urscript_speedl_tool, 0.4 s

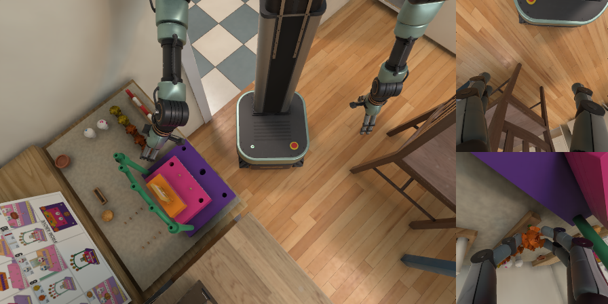R -318 754 255, -57 81 -14, -5 -21 -98, 28, tips 0 -23 145, 12 22 146, -12 23 147. L 503 967 457, 12 99 4, 1 -4 100, 126, tips 0 75 145, 12 -74 147, -12 -74 147. Base. Camera 1592, -6 95 30, 100 7 0

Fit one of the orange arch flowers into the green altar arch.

speedl(in_tool([-0.003, 0.036, -0.166, 0.06, 0.00, 0.13]), a=5) # right
rq_move(229) # right
set_thumb([0.000, 0.000, 0.000]) # right
set_index([0.000, -0.003, -0.002]) # right
set_middle([0.000, -0.003, -0.002]) # right
speedl(in_tool([0.000, 0.000, 0.000, 0.00, 0.00, 0.00]), a=5) # left
rq_move(0) # left
set_thumb([0.000, 0.000, 0.000]) # left
set_index([0.000, 0.000, 0.000]) # left
set_middle([0.000, 0.000, 0.000]) # left
set_base([0.000, 0.000, 0.000])
